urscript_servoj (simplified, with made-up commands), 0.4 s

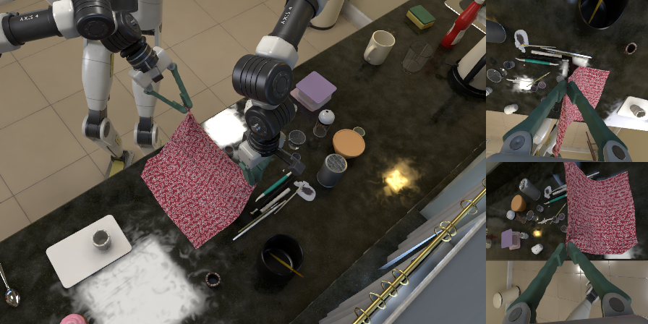R joints 106 -17 -77 95 -71 -26 -34, 371 306 180, 13 61 -78, 73 -59 -34, 1. L joints -23 132 36 93 -69 25 -8, 556 500 180, 0 0 -100, 71 -70 0, 1. Torso joints 484. Camera 1053 414 1065, -52 6 -85, -8 99 12
right: servoj([1.8568, -0.3012, -1.3486, 1.6535, -1.2357, -0.4547, -0.5852])
right: rq_move(252)
left: servoj([-0.3992, 2.2982, 0.6294, 1.6212, -1.2039, 0.4437, -0.1435])
left: rq_move(253)
set_torso([0.484])

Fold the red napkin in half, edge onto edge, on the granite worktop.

right: servoj([1.9471, -0.2248, -1.3152, 1.7216, -1.1872, -0.3677, -0.5563])
right: rq_move(255)
left: servoj([-0.3361, 2.3603, 0.6381, 1.5675, -1.2731, 0.5350, -0.1723])
left: rq_move(255)
set_torso([0.485])
